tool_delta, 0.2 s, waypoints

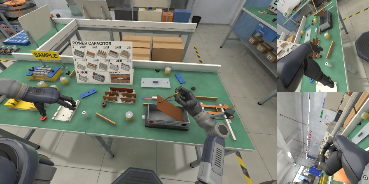R 157 396 323, -92 -36 11, 12 1 99, 0, tips 18 37 106, 20 53 108, 6 45 62, -10 43 56, -22 42 51. L -345 440 262, 0 100 0, -95 0 -32, 96, tips 15 12 123, 24 -105 124, 6 -106 125, -10 -40 66, -21 -39 60. Base. Head 6 50. Camera 647, 0 77 64, 100 0 0

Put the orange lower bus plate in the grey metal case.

R492500497500500500501t502510495i501491494m500500501r500500500l501499501 L500499500500500498500t500500500i499500500m500500500r500499501l501501500 B501500500 E499499
